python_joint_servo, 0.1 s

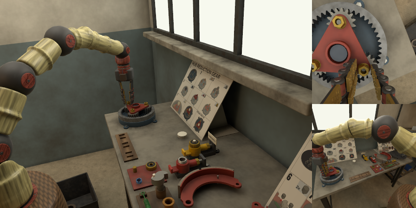R joints -25 42 16 54 0 68 161, 726 320 899, 0 -1 -100, -69 72 0, 27. Torso joints 121. Camera 21 -829 1432, 57 73 -39, 76 -64 -8
arm.servo_j([-0.432, 0.735, 0.284, 0.940, -0.007, 1.183, 2.816])
arm.gripper.move(0.027)
torso.move(0.121)

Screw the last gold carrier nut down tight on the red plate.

arm.servo_j([-0.431, 0.727, 0.283, 0.944, -0.002, 1.180, 2.271])
